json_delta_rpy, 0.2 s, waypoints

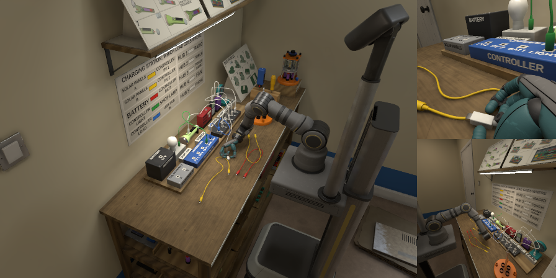R 447 26 3, -38 70 -60, 88 48 0, 11, tips 14 23 91, 14 57 92, 5 36 61. Base. Camera -15 1102 1002, 38 -71 -60, -88 -47 0

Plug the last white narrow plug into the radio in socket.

{"arm": {"position": {"x": -0.5, "y": 0.3, "z": -2.6}, "rotation": {"roll": 0.1, "pitch": 0.3, "yaw": 0.0}, "grip": 0.06, "thumb": {"thumb_x": 0.7, "thumb_y": 2.8, "thumb_z": 0.0}, "index": {"index_x": 0.6, "index_y": -3.5, "index_z": -0.1}, "middle": {"middle_x": -0.4, "middle_y": 0.6, "middle_z": 1.6}}, "base": {"forward": 0.0, "left": -0.4, "turn_left": 0.0}}
